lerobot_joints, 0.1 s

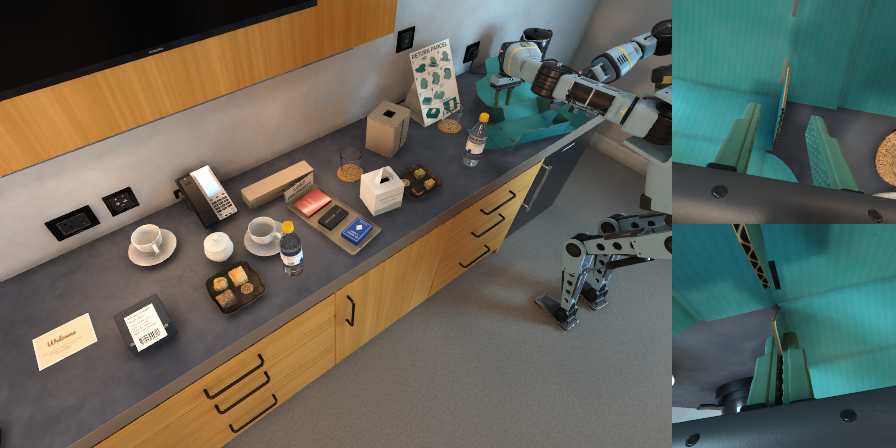R joints 116 9 -114 93 50 -70 108, 573 -15 60, 57 -5 -82, 14 99 3, 2. L joints 117 20 -105 52 104 -87 18, 625 210 107, -18 0 -98, 21 98 -4, 40. Torso joints 398. Base. Camera -323 1529 1082, 56 -32 -76, -49 -87 0
{"right_j1.pos": 115.9, "right_j2.pos": 9.4, "right_j3.pos": -114.2, "right_j4.pos": 92.8, "right_j5.pos": 49.7, "right_j6.pos": -70.1, "right_j7.pos": 107.7, "right_grip.pos": 2, "left_j1.pos": 117.0, "left_j2.pos": 20.0, "left_j3.pos": -104.6, "left_j4.pos": 51.7, "left_j5.pos": 104.2, "left_j6.pos": -87.0, "left_j7.pos": 17.5, "left_grip.pos": 36, "t1.pos": 398.2, "forward.pos": 0.0, "left.pos": 0.0, "turn_left.pos": 0.0}

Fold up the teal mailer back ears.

{"right_j1.pos": 115.9, "right_j2.pos": 9.3, "right_j3.pos": -114.4, "right_j4.pos": 92.7, "right_j5.pos": 49.3, "right_j6.pos": -70.2, "right_j7.pos": 107.9, "right_grip.pos": 0, "left_j1.pos": 114.6, "left_j2.pos": 19.4, "left_j3.pos": -104.4, "left_j4.pos": 50.4, "left_j5.pos": 103.5, "left_j6.pos": -85.8, "left_j7.pos": 17.0, "left_grip.pos": 36, "t1.pos": 398.1, "forward.pos": 0.1, "left.pos": 0.0, "turn_left.pos": 0.0}
